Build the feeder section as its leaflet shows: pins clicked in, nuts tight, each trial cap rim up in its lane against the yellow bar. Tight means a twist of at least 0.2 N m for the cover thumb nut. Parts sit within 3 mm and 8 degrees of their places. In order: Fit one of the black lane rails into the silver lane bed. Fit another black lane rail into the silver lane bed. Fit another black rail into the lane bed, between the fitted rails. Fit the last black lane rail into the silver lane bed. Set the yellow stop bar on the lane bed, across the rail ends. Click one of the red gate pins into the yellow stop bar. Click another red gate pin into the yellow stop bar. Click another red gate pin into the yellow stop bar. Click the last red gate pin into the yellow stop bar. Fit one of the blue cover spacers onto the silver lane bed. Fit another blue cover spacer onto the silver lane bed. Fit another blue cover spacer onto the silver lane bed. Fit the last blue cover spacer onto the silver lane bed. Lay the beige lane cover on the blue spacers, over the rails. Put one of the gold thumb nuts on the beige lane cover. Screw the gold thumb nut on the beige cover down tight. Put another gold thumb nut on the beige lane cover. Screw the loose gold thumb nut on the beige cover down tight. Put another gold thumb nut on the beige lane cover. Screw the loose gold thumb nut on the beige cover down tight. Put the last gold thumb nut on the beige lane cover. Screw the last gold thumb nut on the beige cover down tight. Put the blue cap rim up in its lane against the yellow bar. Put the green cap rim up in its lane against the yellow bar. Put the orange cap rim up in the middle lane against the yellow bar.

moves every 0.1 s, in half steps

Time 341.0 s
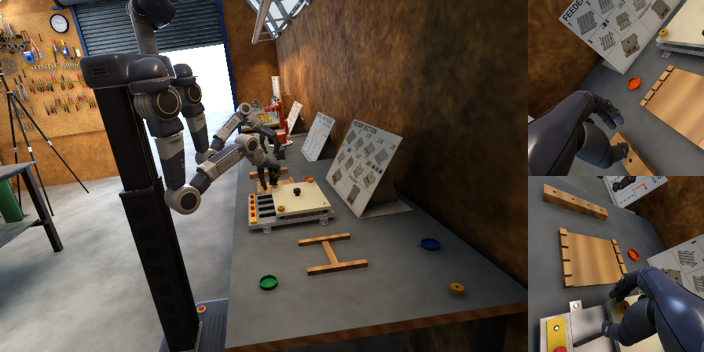C519 R491613539500600500559500581038t515522625i524572625m508576626r490540566l479539559e422588468 L495597611500600500404500529027t515474624i524432626m506432625r490459566l479461559e422587582

R531500479500494500500
R515500483500498500500m499499500
Rm500496499
Rm500495499
Ri499498500m500494498
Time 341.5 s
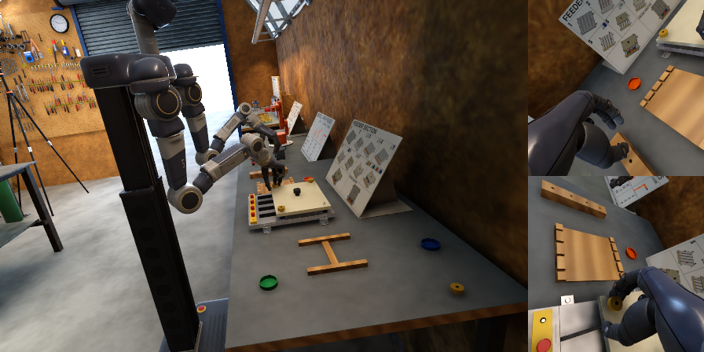C519 R494613537500600500557500582039t515522625i525574625m506577627r490540566l479539559e423588469 L495596611500600500404500529027t515474624i524432626m506432625r490459566l479461559e422587582

R508498491500498500500i498497500m500493498
R521498480500494500500m500493498
R524498470500492500500m500494498
R515500462500490500500i499494500
R500502461500490500500i499492500m500501501
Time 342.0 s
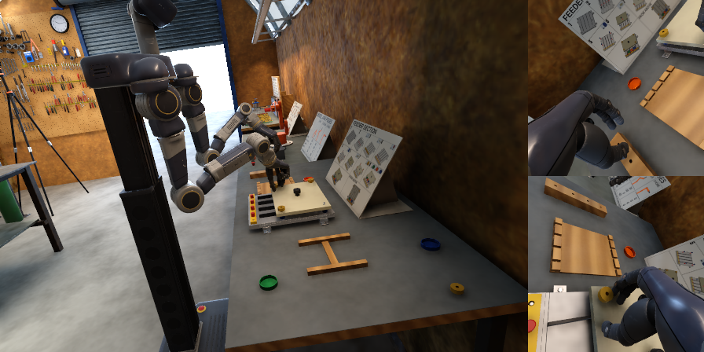C519 R498613531500600500551500586037t515522625i523578626m506570624r490540566l479539559e425588471 L495597611500600500404500529027t515474624i524432626m506432625r490459566l479461559e422587582

R485502463500490500500i499489499m500502501
R469500477500488500500m500502501
R461498495500488500500i501497499
R459500511500490500500i501503500
R463500520500490500500i501504500
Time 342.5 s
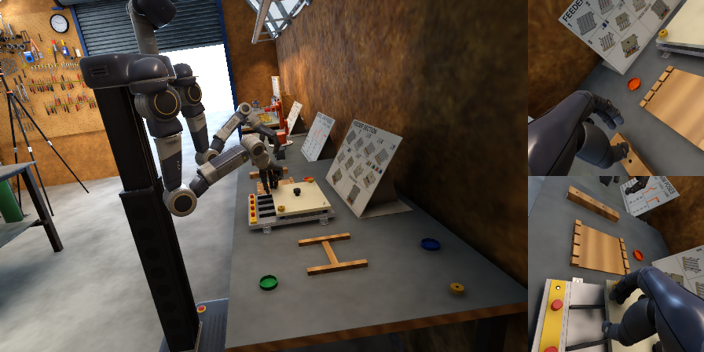C519 R490613529501600500543499590033t515522625i523570625m505569624r490540566l479539559e420588466 L495596610500600500404500529027t515474624i524432626m506432625r490459566l479461559e422587581

R469502528499488502500
R483504532499488502500m501505501
R501504533499488502500m501508502
R518504529499488502500m501510503
R531504518499488502500m501514504
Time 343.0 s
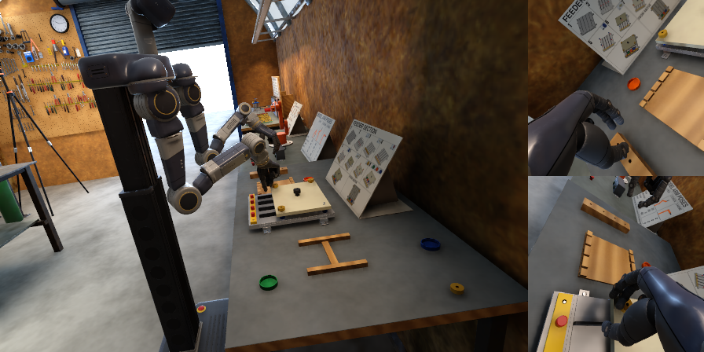C519 R489613536500600500532500595028t515522625i524572625m506558620r490540566l479539559e424588469 L494596610500600500404500529027t515474624i524432626m506432625r490459566l479461559e422587582

R543504502500490500500m500520506
R547504502501494498500m501525508
R549506515m501529509e523496532
R548506521t500507500i500496501m499509508
Ri500496500m499507507
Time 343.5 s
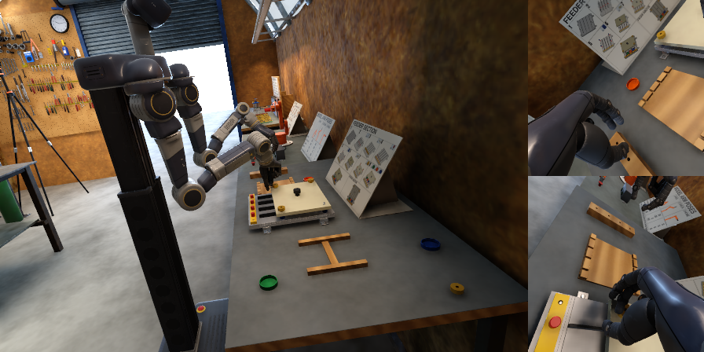C519 R490613538498600500526501597019t515525625i524570626m506549618r490540566l479539559e428588475 L493596610500600500404500529027t515474624i524432626m506432625r490459566l479461559e422587582

Rt500507500i500495500m500507508
R545504503t500507500i500494500m500508508
Rt500506500i500495500m501508509
Rt500507500i500494500m501508509
Rt500507499i500494499m501509508
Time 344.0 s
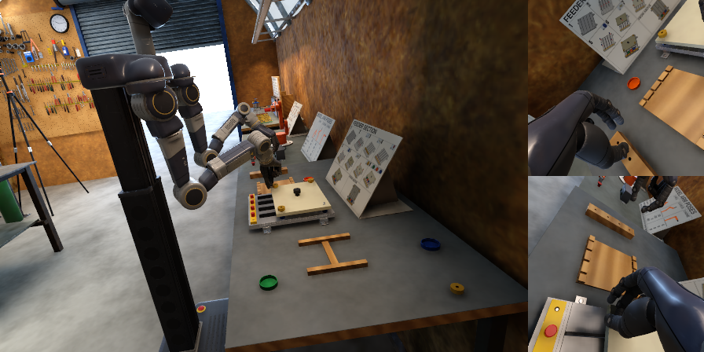C519 R490613540498600500526501597003t515533625i524561626m505540618r490540566l479539559e428588475 L493596611500600500404500529027t515474624i524432626m506432625r490459566l479461559e422587582

Rt500508499i500494500
Rt499509499i500495500
R545506491500504496500t499508499i500495500
Ri500494500
Rt499505499i500497500
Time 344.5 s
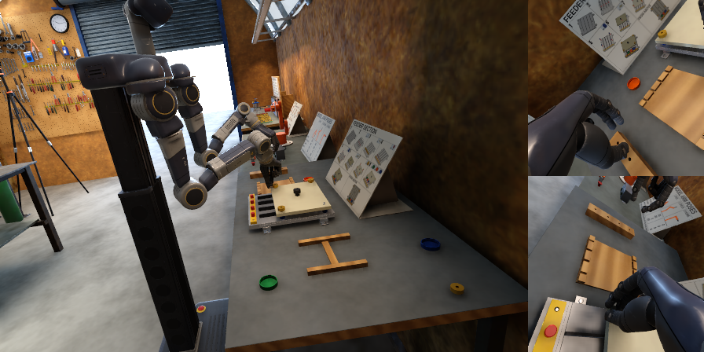C519 R490613540498600500526501597000t516538626i524553626m505540618r490540566l479539559e429588475 L493596611500600500404500529027t515474624i524432626m506432625r490459566l479461559e422587582

R546506490500510496500t499509497i499499499m501508506r500500499l500500499
R546506490500522496500i499500499r500500497l500500498
R546506490500530496500l500500497
R544506489500532496500r500500497
R543506486501532494500r500501498l500501498
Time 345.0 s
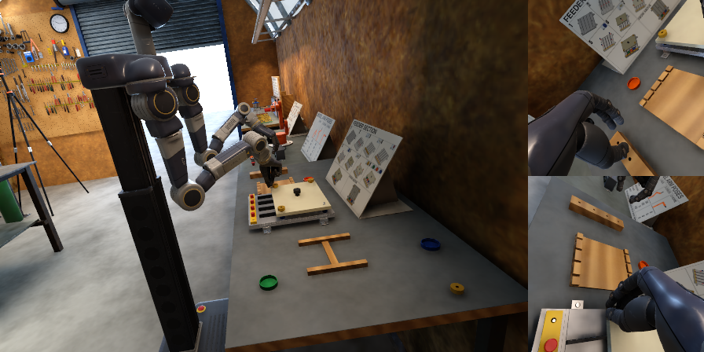C519 R491613541498600500544501590000t517542624i523553625m505539618r490540562l479539556e427588474 L494596611500600500404500529027t515474624i524432626m506432625r490459566l479461559e422587582

R543506486500532496500r500501498
R534504490501532498500
R517504498501534498500t498518494i499494498m501507506
R517504498500538496500t499529487i497489495m500503503r500500499l501501499
R518504497499538497500t500533484i496487494m500500502r500501497l501501498
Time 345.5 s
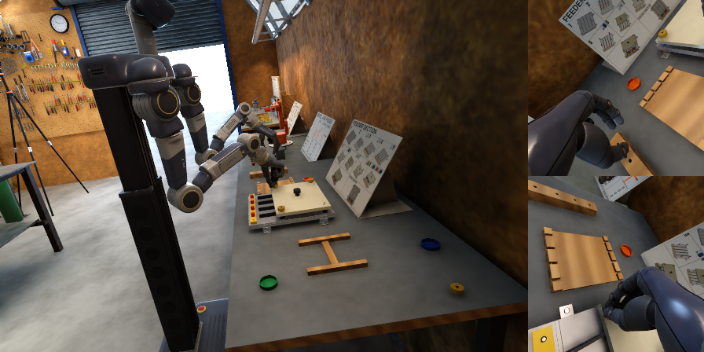C519 R493613540500600499569501572000t520543624i523550624m505536617r490541561l479540555e424588471 L494596611500600500404500529027t515474624i524432626m506432625r490459566l479461559e422587582

R519504495501536498500
R520504493501538498500i498489495r500501497l500500498
R518502490501538498500l500500498
R519502488499538497500r500501498l500501498
R516502489498538499500
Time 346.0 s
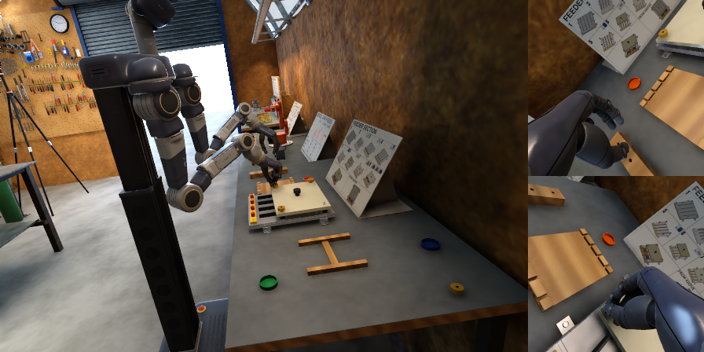C519 R494613541500600500588500547000t523547623i523553625m504534617r490543557l478541551e424588471 L494596611500600500404500529027t515474624i524432626m506432625r490459566l479461559e422587582

R516502489500536500500
R516502489501536498500i497485493
R516502489499536497500
R516502489498536499500t496528485r499500499
R515502490498534499500i492487494m500501501
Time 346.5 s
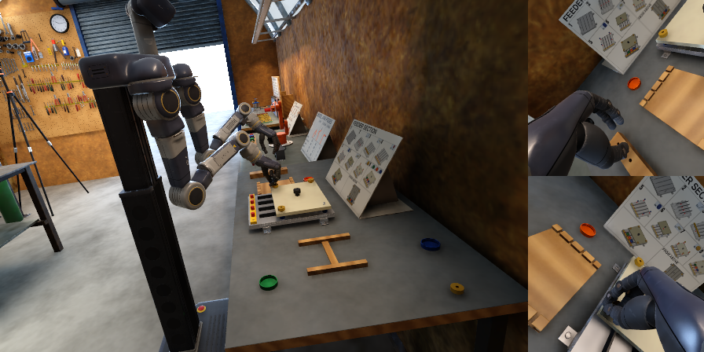C519 R494613541499600500598501519000t523546624i529552625m504535617r490543556l478542551e425588474 L494596611500600500404500529027t515474624i524432626m506432625r490459566l479461559e422587582

R515502490498532499500
R514502488498530499500
R515502486499526497500t495515494i497490497m501509505r500500501l500499501
Ri498489496r500500502
Rt495514494r500499502l501499502
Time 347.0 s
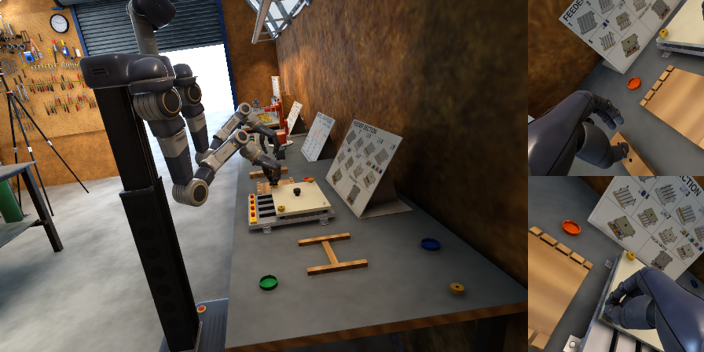C519 R494613541500600500600500501000t522545624i524554626m505536617r490542557l478541552e427587477 L494596611500600500404500529027t515474624i524432626m506432625r490459566l479461559e422587582

Rt496518492i497489495m501507504
Rt496521491i497488495m500506504
R512500484t497522489i497487494m500505503
R510490483t497523489
R510484483t497519491i496489495m500507504
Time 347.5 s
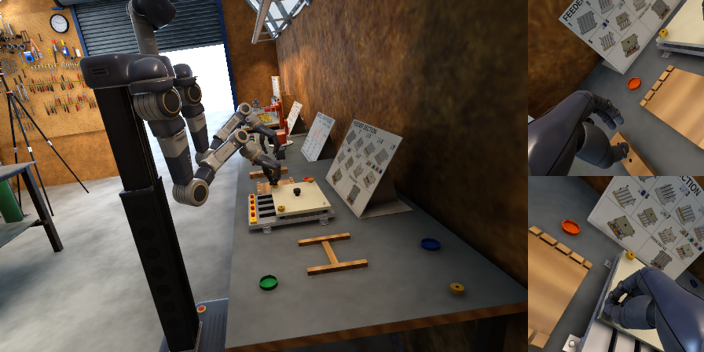C519 R495612541500600500600500501000t523546624i526555626m505539619r490542558l479541553e427587478 L495597611500600500404500529027t515474624i524432626m506432625r490459566l479461559e422587582

R512478484t494503497i498498498m500515506r500500502l500500502
R508484486t493492500i499501499m501516506r500499504l500499503
R505488487t491480501i500512500m501521504
Rt494475501i501515500m501521502
Rt498482500i500514500m501516500r500500502l500500502
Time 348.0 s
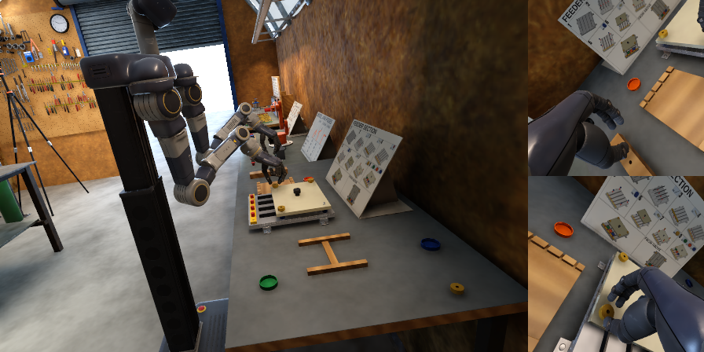C519 R496610539500600500600500500029t515525624i525568625m506568625r490541562l478540556e427587478 L495596610500600500404500529027t515474624i524432626m506432625r490459566l479461559e422587582

Rt500492500r500500502
Ri499503500m500503500r500500502
Rr500500502l501500502
Rr500500502
hold
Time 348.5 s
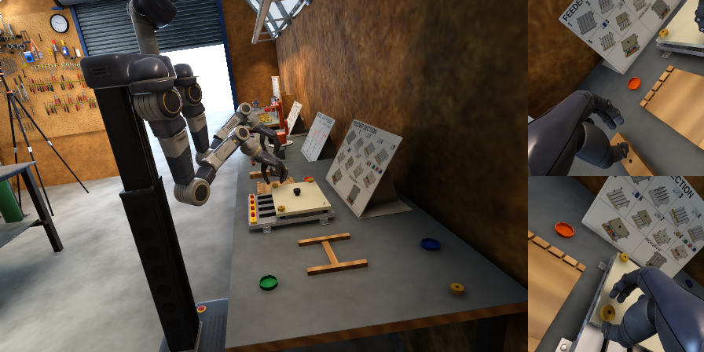C519 R496610539501600500600499500038t515520624i524573625m506573625r490541565l479539559e427587479 L495596611500600500404500529027t515474624i524432626m506432625r490459566l479461559e422587582

hold
hold
R498498499500486500500
R498498499500470500500
R498498496500464500500
R499498495500464500500
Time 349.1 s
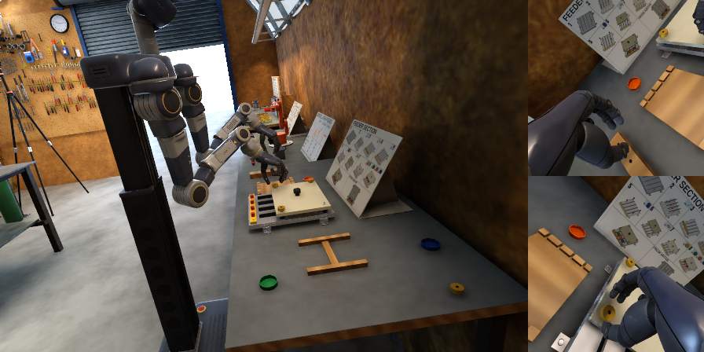C519 R496610539500600499598500517038t515520624i524573625m506573625r490541566l479539559e426588476 L495596611500600500404500529027t515474624i524432626m506432625r490459566l479461559e422587582

R499498497502464501500
R499500497500464500500
R498500496500464500500
R498500496500466500500
R497498498500466500500
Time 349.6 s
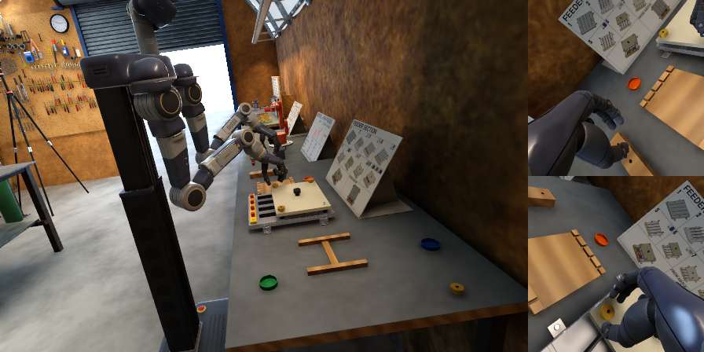C519 R496610539500600499587500549038t515520624i524573625m506573625r490541566l479539559e425588472 L495596611500600500404500529027t515474624i524432626m506432625r490459566l479461559e422587582

R497500498500464500500t500501500
R499504497502464501500i500499500m500499500
R499510497502462501500
R499512497500462500500
R498512499501462498500
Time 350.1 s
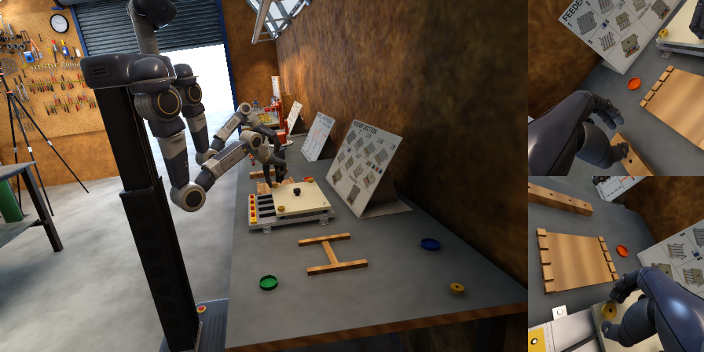C519 R496612539500600500565501576036t515521624i524572625m506572625r490541566l479539559e425588472 L495596611500600500404500529027t515474624i524432626m506432625r490459566l479461559e422587582

R498512499500462500500
R499510497500464500500
R499506497500478500500
hold
R497500498
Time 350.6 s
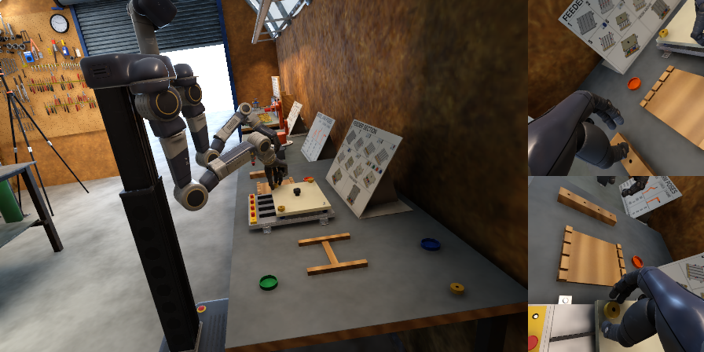C519 R496614539500600500544500590036t515521624i524572625m506572625r490541566l479539559e427588473 L495596611500600500404500529027t515474624i524432626m506432625r490459566l479461559e422587582

Rt500504500i500496500m500496500
Rt500505500i500495500
Rt500505500i500495500m500496500
Rt500505500i500495500m500496500
Rt500504500i500495500m500496500
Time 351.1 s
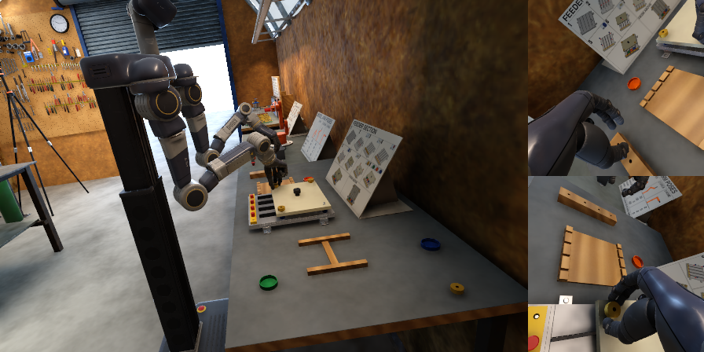C519 R496614539500600500544500590024t515527624i524566625m506567625r490541566l479539559e427588473 L495596611500600500404500529027t515474624i524432626m506432625r490459566l479461559e422587582

Rt500504500i500495500m500496500
Rt500504500i500499500m500496500
Rt500505499i499497499m500498499
Rt501516495i499492497m500493497r500500498l500500498
Rt502522492i498488496m500491496r500500497
Rr500500497l501500497
Rt502521493i498488497m499490496r500500497
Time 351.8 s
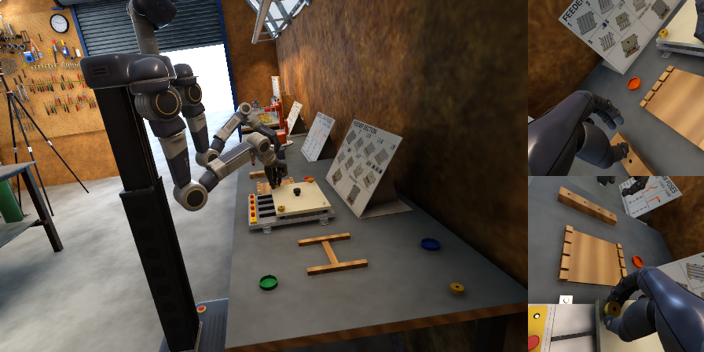C519 R496614539500600500544500590017t516531624i524563625m506564625r490541563l479539557e427588473 L495596611500600500404500529027t515474624i524432626m506432625r490459566l479461559e422587582

R498498499501502498500r500500497l501501498
R498498499500512500500r500500497l500500498
R498498499500522500500
R498498499500526500500i498489496r500501497l500500498
R499498497500528500500
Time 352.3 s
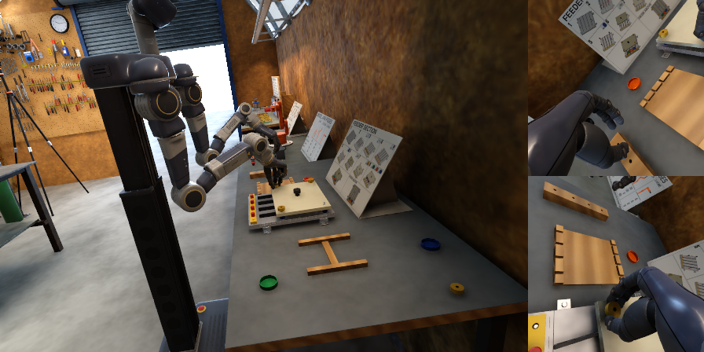C519 R496614539500600500556500583016t513531624i524562626m505563625r490541559l479540554e426588472 L495596611500600500404500529027t515474624i524432626m506432625r490459566l479461559e422587582

R501498498500528500500t505522492i498488496m500490496r500501497l500501498
R501498498501528498500t506525490i497487495m500489495r500501498l500501498
R501498498501530498500t507528489i497486495m500487495
R501498498500534500500t508530487i496486494m500487494r500501499l500501499
R501498498500536500500
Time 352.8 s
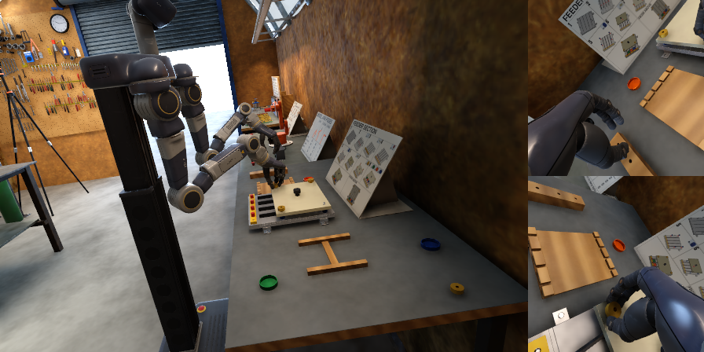C519 R496614539500600500577500564015t511532624i525561625m506563625r490542556l478541551e424588470 L495596611500600500404500529027t515474624i524432626m506432625r490459566l479461559e422587582

R501498498498536499500t510530487
R500498496498532499500
R500498496500530500500
R500498496500530500500t513530487i497485494m499486494
R499498497500530500500
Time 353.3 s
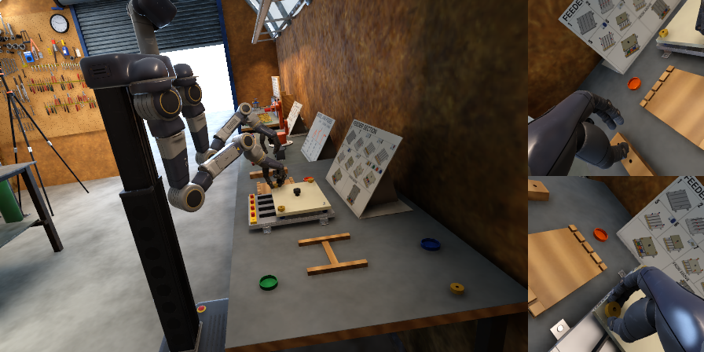C519 R496614539500600500592500539015t510532624i524561625m506563625r490543556l478542551e424588471 L495596611500600500404500529027t515474624i524432626m506432625r490459566l479461559e422587582

R498498499500530500500
R498498499500530500500t514530487i497484494
R498498499500520500500
Rt516530487
hold
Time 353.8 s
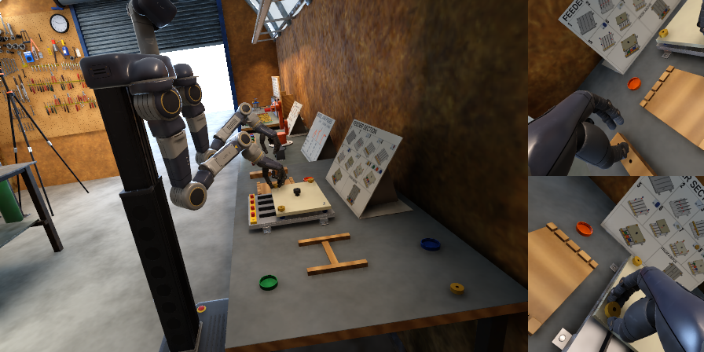C519 R496614539500600500598500521015t510532624i524561625m506563625r490543556l478542551e426588473 L495596611500600500404500529027t515474624i524432626m506432625r490459566l479461559e422587582

hold
Rt509516495i498492497m500493497
Rt499500500i500499500m500499500
Rt500499500i500501500m500501500
Rt501498500i500503500m500503500
Rt502497500i500504500m500504500
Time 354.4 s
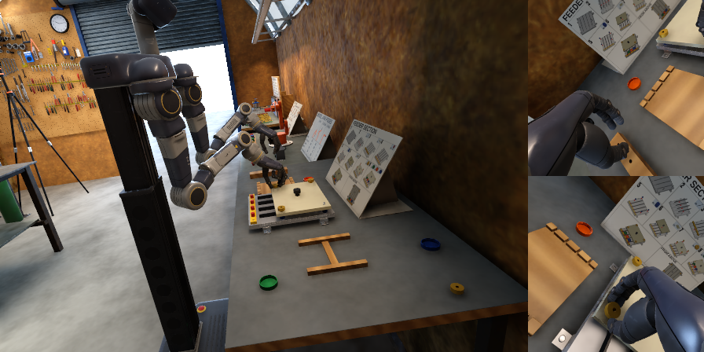C519 R496614539500600500598500520021t509529624i524564625m506565625r490543556l478542551e426588473 L495596611500600500404500529027t515474624i524432626m506432625r490459566l479461559e422587582

Rt503492500i500508500m500508500r500499502l500499501
Rt504490500i500508500m500507500r500497503l501497503
Rt504494500i500506500r500498506l500499504
Rr500499504l500499503
R499498497t502500500r500500503l500501504
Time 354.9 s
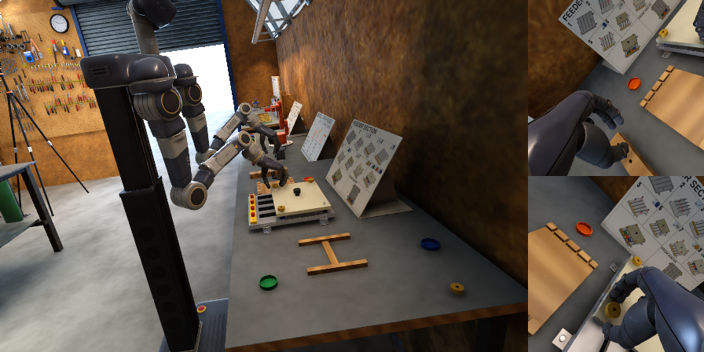C519 R496614539500600500598500520038t514520624i524573625m506573625r490540562l478540555e426588473 L495597611500600500404500529027t515474624i524432626m506432625r490459566l479461559e422587582

Rr500500502
Rr500500502
Rr500500502l500500501
Rr500500502
Rr500500502l501499502
R498500499501492498500t501502500i500499500m500499500
R498500499500478500500t501509499i499496499m500496499r500501499l501499500
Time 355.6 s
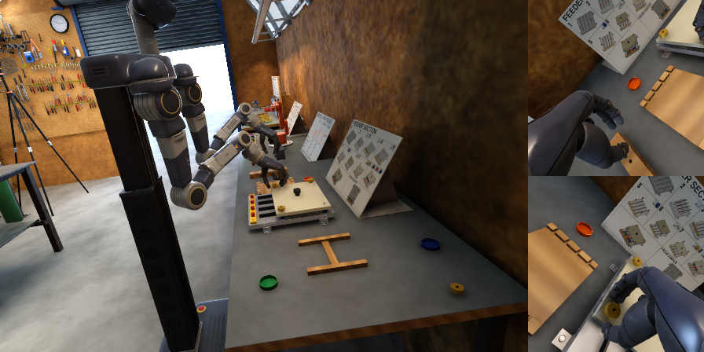C519 R496614539500600500597500523038t515520624i524573625m506573625r490540566l479539559e426588473 L495596611500600500404500529027t515474624i524432626m506432625r490459566l479461559e422587582

R498498496500470500500t500503500i500499500m500499500r499500500l500499500
R498498496500466500500t500499501m500501501r500500501
R498500496500466500500i500502501m500502501l500500501
R499500497500466500500
R499498497501466498500t500499500
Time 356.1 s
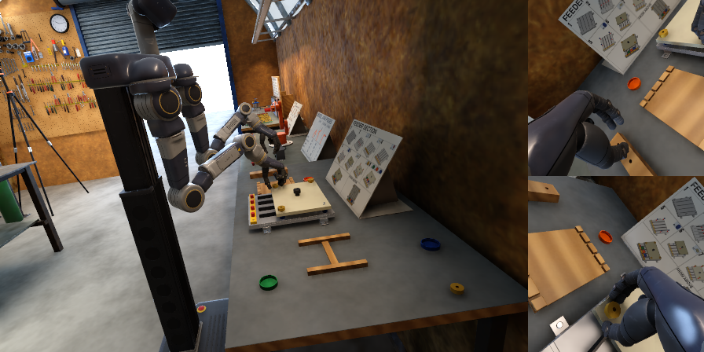C519 R496614539500600499586500551036t515522625i524572626m506572625r490540566l479539560e424588471 L495596611500600500404500529027t515474624i524432626m506432625r490459566l479461559e422587582

R498498499501466498500
R498498499500466500500
R498500499500466500500
R499500497500466500500
R499500497500466500500
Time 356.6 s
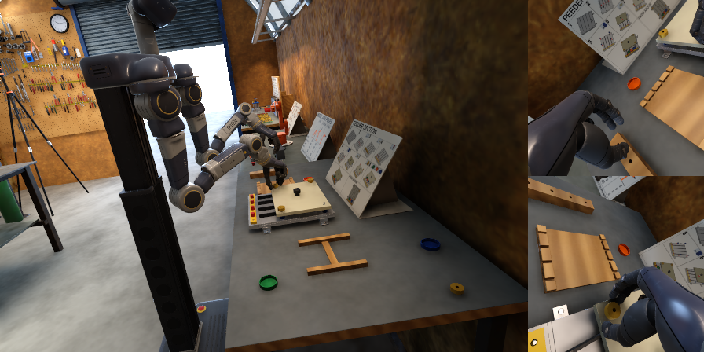C519 R496614539500600500565500576036t515521624i524572626m506572625r490540566l479539560e425588471 L495596611500600500404500529027t515474624i524432626m506432625r490459566l479461559e422587582

R498498496500466500500e507498516
R499498497500466500500
R497500501500474500500
hold
R497498498
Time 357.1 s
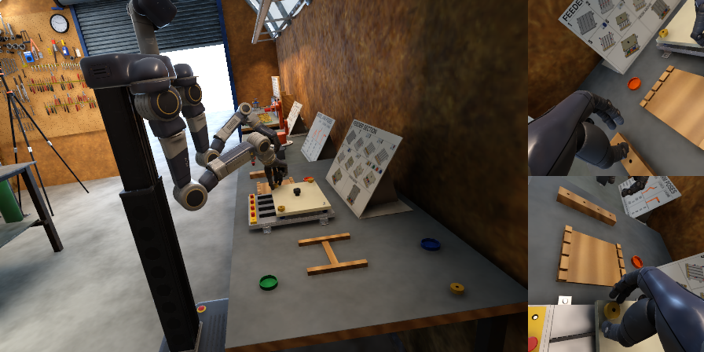C519 R496614539500600500544500590036t515521624i524572626m506572625r490540566l479539560e427588474 L495597611500600500404500529027t515474624i524432626m506432625r490459566l479461559e422587582

R498498496
Rt500506500i500494500m500495500
hold
Rt500505500i500494500m500495500
Rt500505500i500494500m500495500
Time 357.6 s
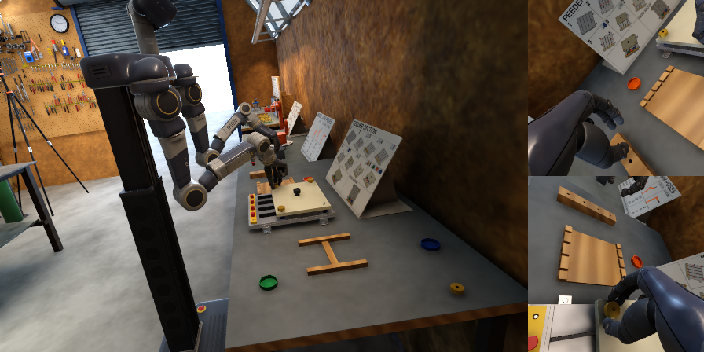C519 R496614539500600500545500590025t515527624i524566626m506567625r490540566l479539560e427588474 L495596611500600500404500529027t515474624i524432626m506432625r490459566l479461559e422587582

Rt500504500i500494500m500495500
Rt500500499i500493500m500495500
Rt500499500i500499500m500494500
Rt500508498i499495498m500497498l500500499
Rt502521494i498490496m499493496r500500497l500500498
Rt503530489i498485494m499489494l501500497
